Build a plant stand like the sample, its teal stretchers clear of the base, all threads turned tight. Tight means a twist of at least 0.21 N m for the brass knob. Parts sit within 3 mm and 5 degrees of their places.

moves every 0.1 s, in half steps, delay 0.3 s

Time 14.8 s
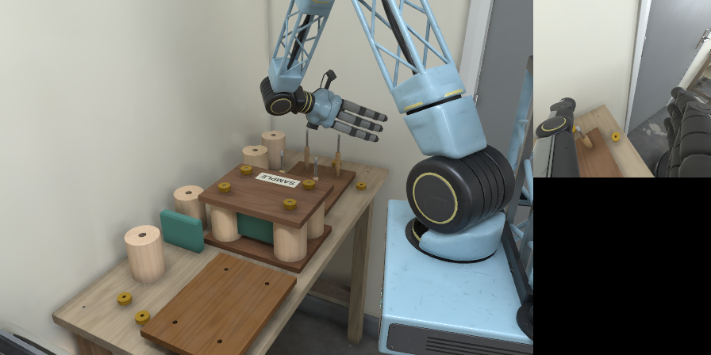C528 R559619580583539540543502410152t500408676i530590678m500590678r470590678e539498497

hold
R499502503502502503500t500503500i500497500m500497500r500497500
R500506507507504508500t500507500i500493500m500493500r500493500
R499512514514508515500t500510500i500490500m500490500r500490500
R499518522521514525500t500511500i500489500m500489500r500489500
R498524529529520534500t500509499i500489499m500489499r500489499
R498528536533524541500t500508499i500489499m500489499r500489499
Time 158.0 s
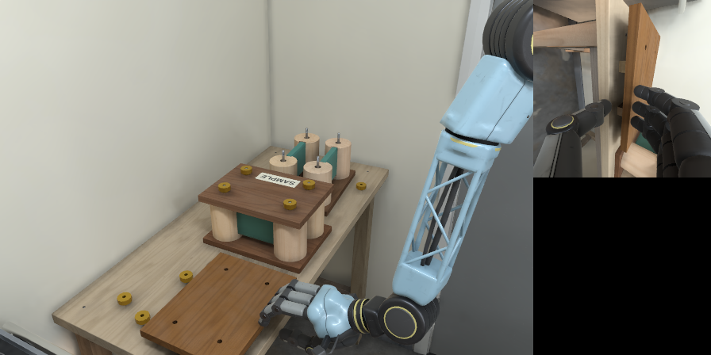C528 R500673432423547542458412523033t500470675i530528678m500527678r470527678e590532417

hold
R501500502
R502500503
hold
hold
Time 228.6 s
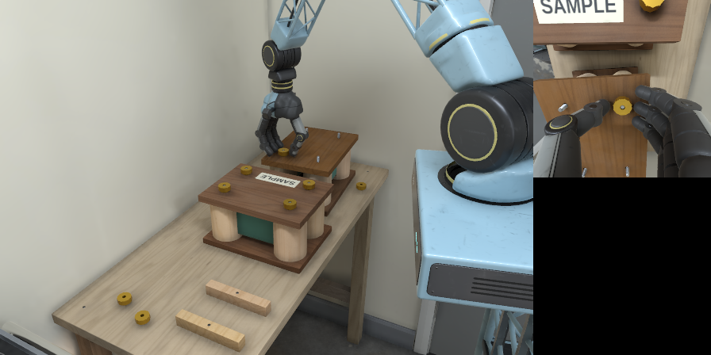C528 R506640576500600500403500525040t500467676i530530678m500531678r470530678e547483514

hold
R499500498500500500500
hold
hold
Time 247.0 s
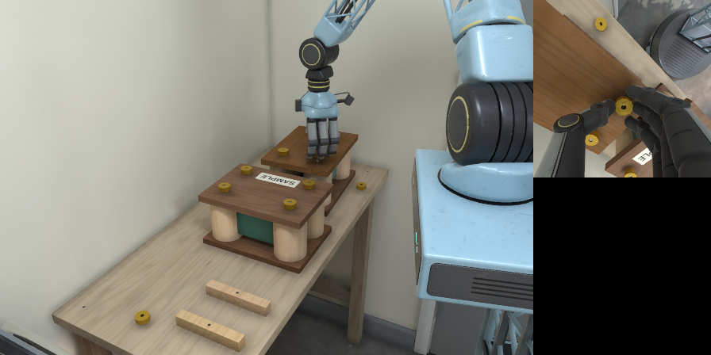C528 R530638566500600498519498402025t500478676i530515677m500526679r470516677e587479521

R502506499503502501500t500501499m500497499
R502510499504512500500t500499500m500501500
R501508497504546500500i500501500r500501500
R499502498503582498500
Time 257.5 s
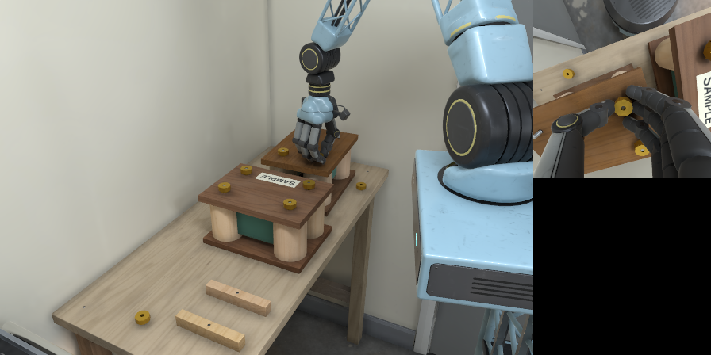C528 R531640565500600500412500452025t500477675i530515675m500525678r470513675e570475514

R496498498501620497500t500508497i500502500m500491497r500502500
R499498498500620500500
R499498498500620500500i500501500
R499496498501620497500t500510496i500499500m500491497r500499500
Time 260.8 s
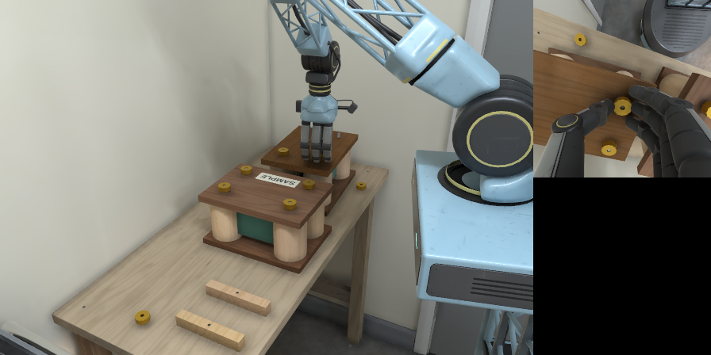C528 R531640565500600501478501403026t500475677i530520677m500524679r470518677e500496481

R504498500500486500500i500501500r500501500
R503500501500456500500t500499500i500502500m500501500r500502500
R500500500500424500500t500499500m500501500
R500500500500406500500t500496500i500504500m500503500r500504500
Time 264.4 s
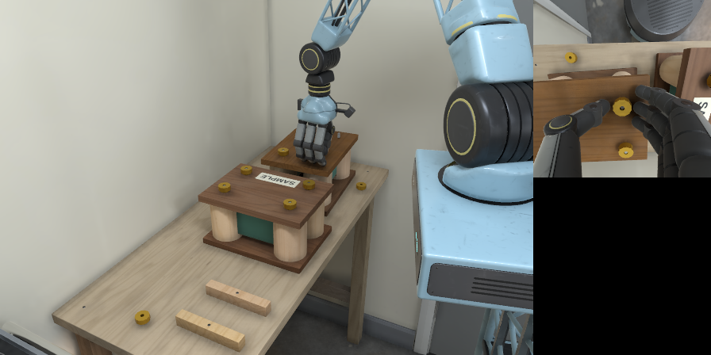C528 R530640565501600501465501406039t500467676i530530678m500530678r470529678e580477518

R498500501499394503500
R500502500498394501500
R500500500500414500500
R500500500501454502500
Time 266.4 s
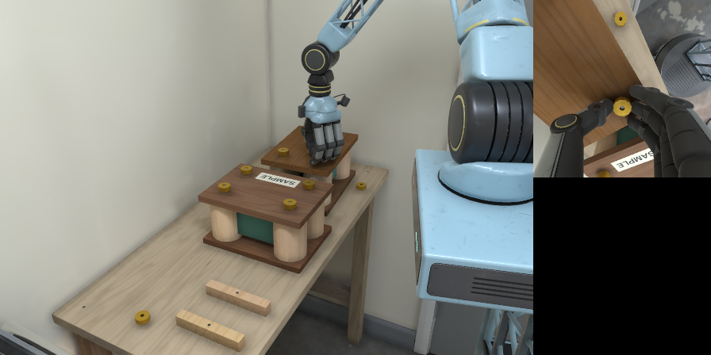C528 R530640565500600501531501405026t500474676i530520678m500524678r470520678e590481523

R500498496502610499500t500513496i500500501r500500501
R500496496501610497500t500511497m500489497r500501501
R500498496501612497500t500509497i500502501m500491498r500502501
R499498498501614497500t500507497i500503501m500493498r500503501e452490477
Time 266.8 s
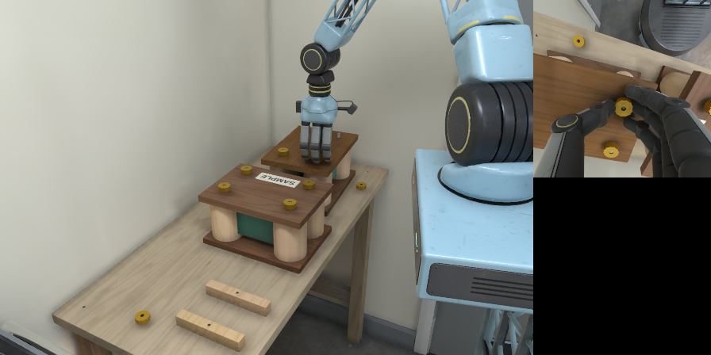C528 R531640565500600500447500415024t500478675i530513676m500526678r470513675e579477518

R499498498502616499500t500505498i500504501m500494498r500504501
R499498498502616499500t500503499i500504501m500495499r500504501
R499498498502616499500
R500498500499616498500t500505498m500493498
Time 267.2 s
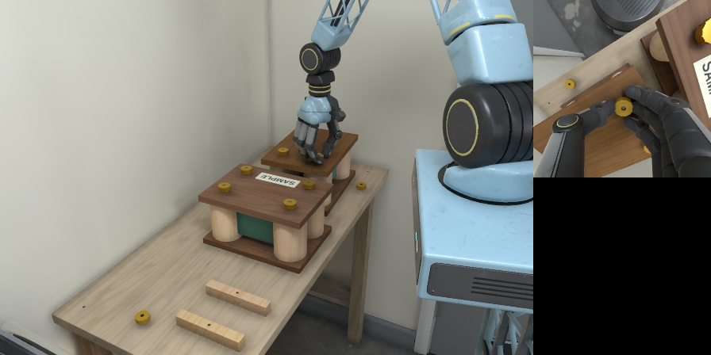C528 R531640565501600500402501479025t500477676i530515677m500526678r470516676e570475514

R500498500499616498500t500507498i500499500m500492498r500499500
R500498500501618497500
R500498500502620499500t500508498m500491498
R501498502502622499500
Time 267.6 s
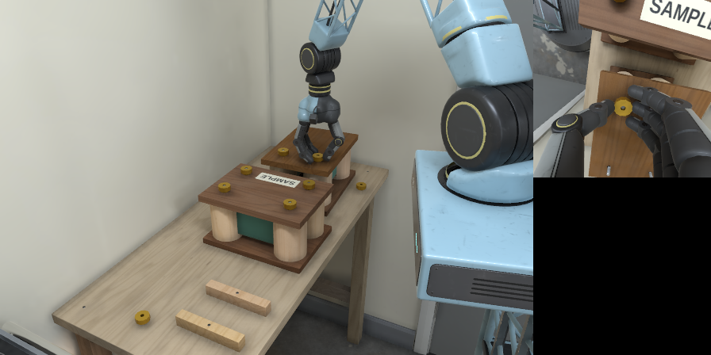C528 R531640565500600499418501558026t500476676i530518677m500526678r470518677e559474509

R503498501502620499500t500507498m500492498
R503498501501618497500t500506498m500493498
R503498501501616497500t500505498i500501500m500495498r500501500
R503498501499616498500t500504499r500502501
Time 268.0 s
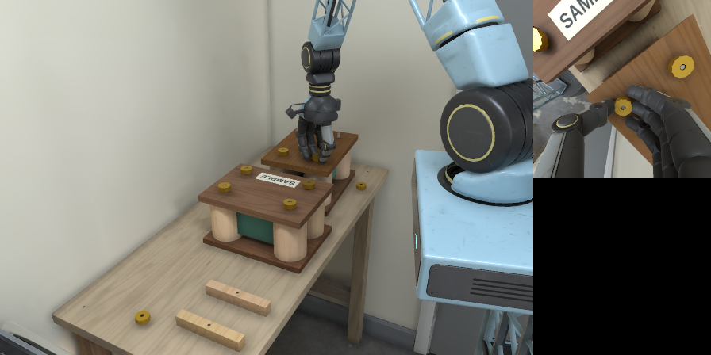C528 R530640565499600499490501600025t500476676i530517677m500525679r470517677e549474504

R504498500502614499500t500504499i500502501m500495499
R504498500502612499500t500505498i500501500r500501500
R504498500501610497500t500507498m500495499
R503500501499610498500
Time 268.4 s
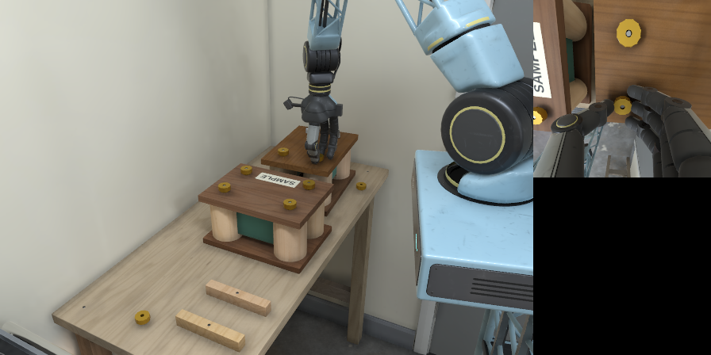C528 R530640565499600499566501575026t500474677i530517677m500524678r470518678e538476499

R503500501500610500500
R504500500502608499500t500508497r500499500
R504498500501608497500
R503500498499606498500
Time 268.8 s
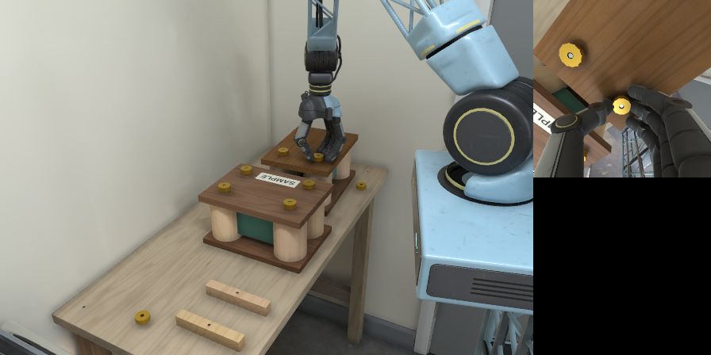C528 R530640565499600500599501516026t500474677i530518677m500524678r470518677e528479494

R503500498500602500500t500509497i500499500
R506500499502600499500m500495498
R505500497499600498500t500509497
R503500498499600498500
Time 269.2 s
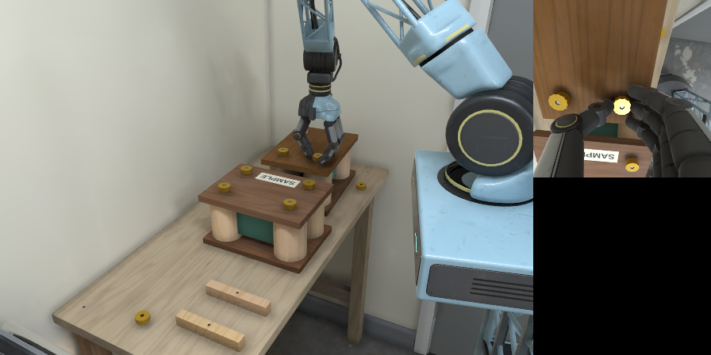C528 R530640565499600501577501436026t500474676i530518677m500524678r470517677e517484489

R505500497499596498500
R504500495499592498500t500507498m500494498e446538476
R504500495499582498500m500493498
R502502496499552498500
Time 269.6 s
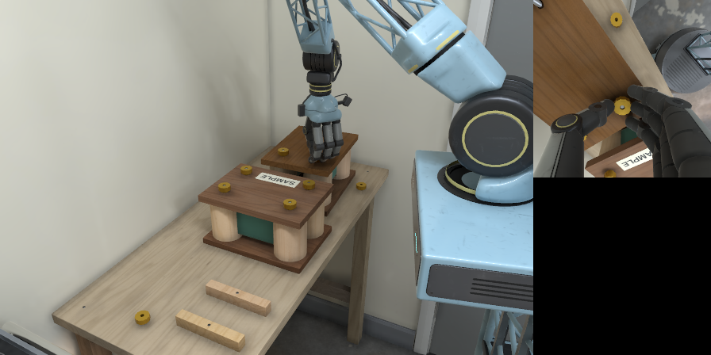C528 R531640565499600501525501403025t500476676i530517677m500525678r470517677e507490484

R502502496500520500500
hold
hold
R502500499499496498500t500505499m500495499
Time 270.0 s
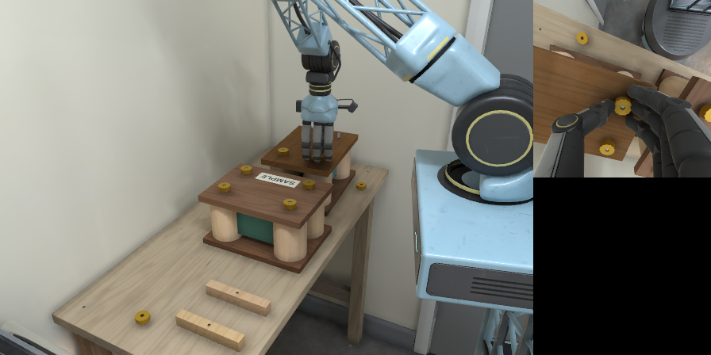C528 R531640565500600501478501402025t500476676i530517677m500525678r470517677e501495481

R502500499499492498500t500502500m500498500
R502502499500490500500t500499500m500501500
R502502499500486500500i500501500r500501500
R502500499498456501500t500499500i500502500m500501500r500502500
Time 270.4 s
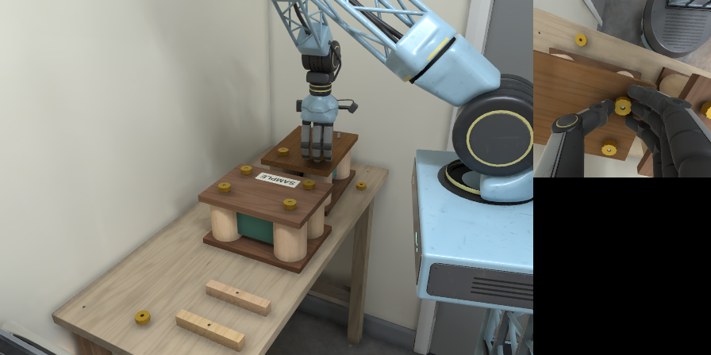C528 R531640565500600501479501402025t500476676i530517677m500525679r470517677e501495481

R502500499498424501500t500499500m500501500
R502500499500406500500t500497500i500504500m500503500r500504500
R502500499500402500500t500492499i500509500m500506499r500509500
R496500498500402500500t500491500i500510501r500510501
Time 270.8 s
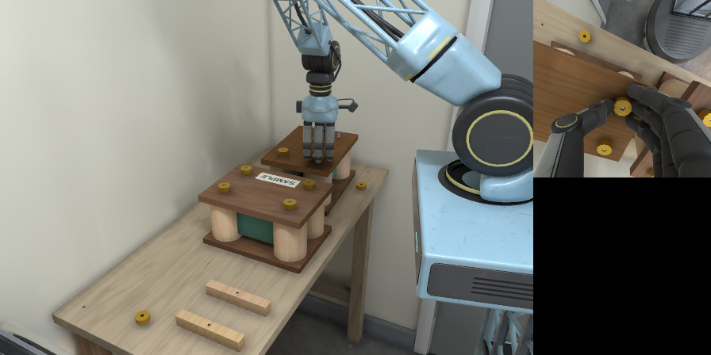C528 R531640565500600501501501400028t500474676i530518677m500526679r470518677e505492484

R499500498498402501500t500492499m500503500
R500500500500400500500t500498500i500505501m500499500
R500498500500398500500t500501500m500499500r500502500
R500500500498396501500
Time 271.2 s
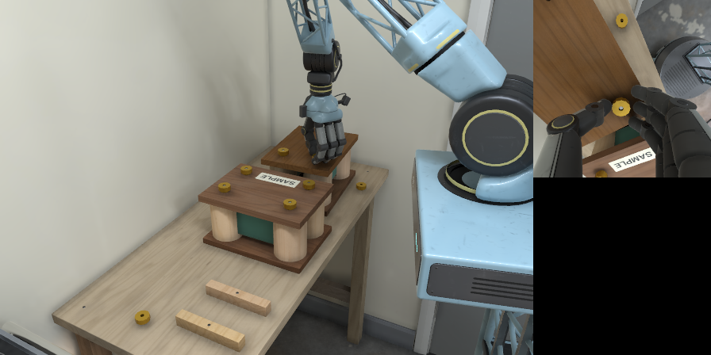C528 R531640565500600500571501430042t500466676i530527678m500531678r470528678e514486488

R500500500498394501500t500502500r500501500
R500500500498392501500
R500498500501392502500
R500500500498390501500
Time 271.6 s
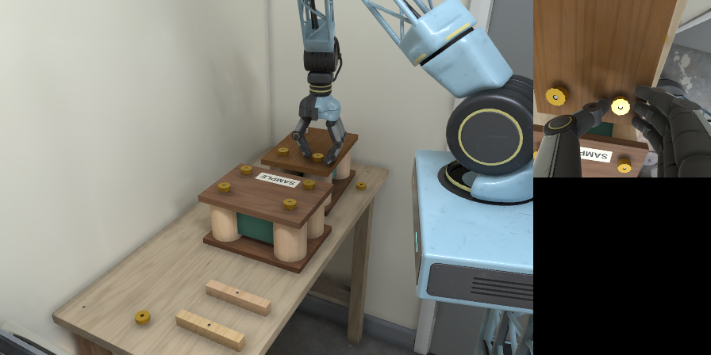C528 R531640565500600500599500487040t500467676i530529678m500530678r470529678e525481493

R500500500498390501500
R500500500498388501500
R499500498499386503500
R500498500499386503500
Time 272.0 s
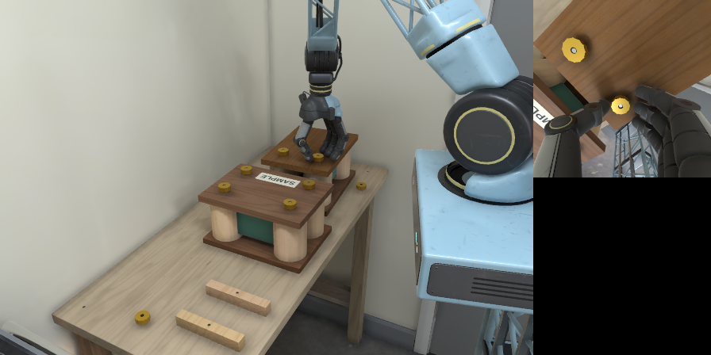C528 R531640565500600500580500560039t500467676i530530678m500530678r470530678e535477498

R500500500498386501500
R500500500500386500500
R499500498498384501500
R500500500498384501500
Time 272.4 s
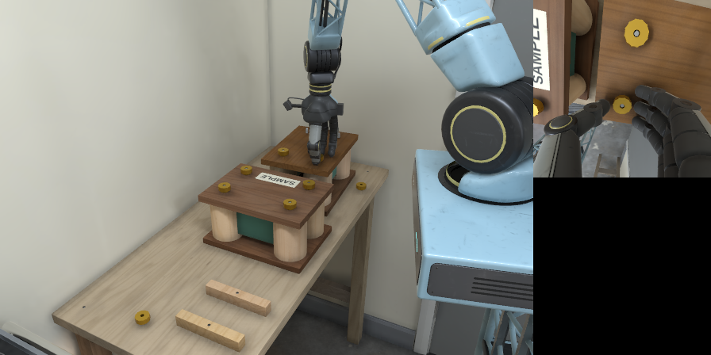C528 R531640565500600499501501600039t500467676i530530678m500530678r470530678e545475503

R500500500498382501500
R500500500499380503500
R500500500499378503500
R500500500498380501500
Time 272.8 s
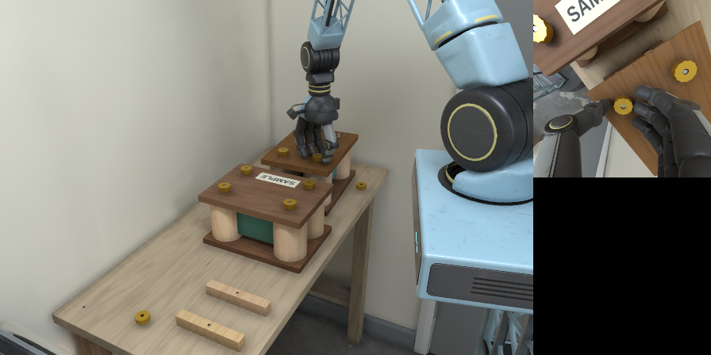C528 R531640565501600499435501576039t500467676i530530678m500530678r470530678e555474507

R500500500498384501500
R499500498498386501500
R500500500499386503500
R500500500499386503500
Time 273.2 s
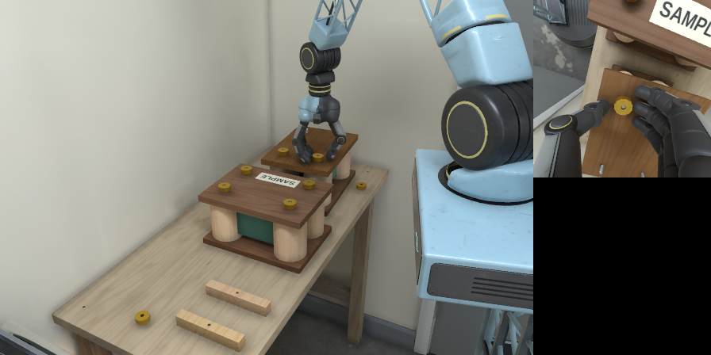C528 R531640565501600500400501500039t500467676i530530678m500530678r470530678e565475512

R500500500500388500500
R500500500500388500500
R497500499498390501500
R500500500498390501500
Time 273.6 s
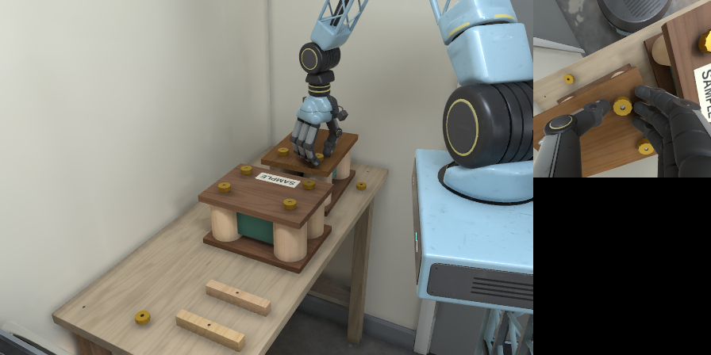C528 R531640565500600500431500427039t500467676i530530678m500530678r470530678e576476517

R500502500499392503500
R499500498499394503500
R499500498498396501500
R500500500500398500500
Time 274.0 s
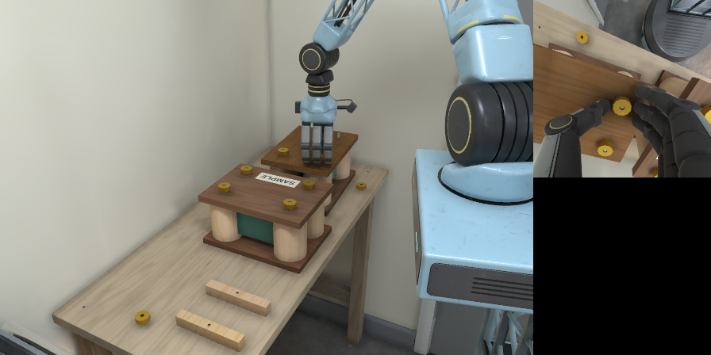C528 R530640565500600501513501401039t500467676i530530678m500530678r470530678e587480521

R500500500500414500500
R500500500499452503500
hold
R499500498500500500500
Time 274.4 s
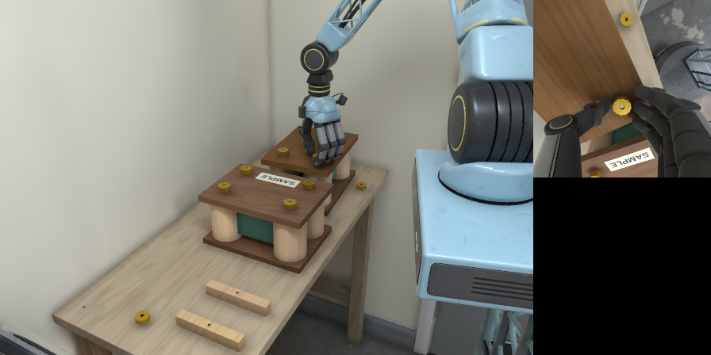C528 R530640565500600501569500428039t500467676i530530678m500530678r470530678e596484526

R499500498
R500500500500500500500
hold
R500500500
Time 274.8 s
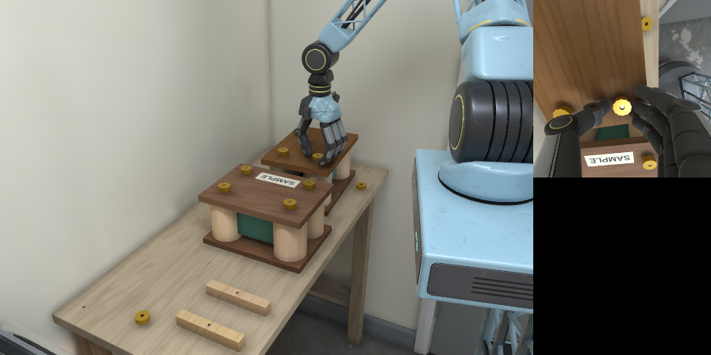C528 R530640565500600500578500438039t500467676i530530678m500530678r470530678e597485526

R499500498500502500500t500503500i500497500m500497500r500498500
R499500498500504500500t500505500i500495500m500494500r500495500
R501500502500508500500i500495500m500495500
R501500502500508500500t500505500i500495500m500495500r500495500
